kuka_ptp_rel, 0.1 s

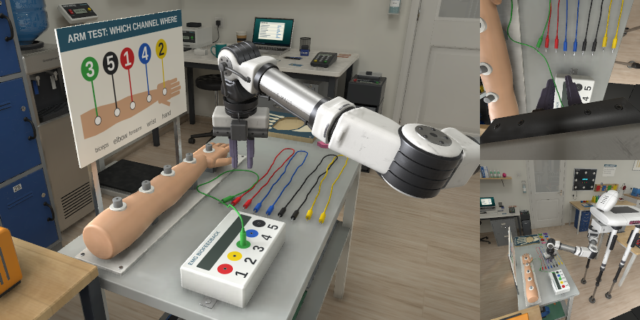R joints -66 96 75 80 80 101 49, 769 230 160, 5 -13 -99, -91 -42 1, 22. Torso joints 559. Base. Camera 349 920 540, 48 -77 -42, -85 -53 0

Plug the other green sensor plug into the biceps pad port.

PTP_REL {A1 1.88, A2 2.16, A3 2.82, A4 -0.85, A5 -0.35, A6 -0.62, A7 2.43}
